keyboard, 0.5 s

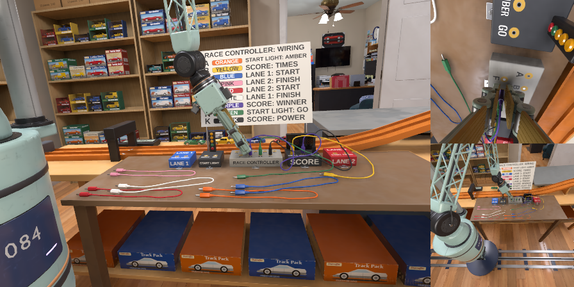R 86 239 853, 49 86 -9, 15 2 99, 11. Base. Camera 303, -2 25 97, 100 7 0

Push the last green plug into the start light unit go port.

> r4 z15
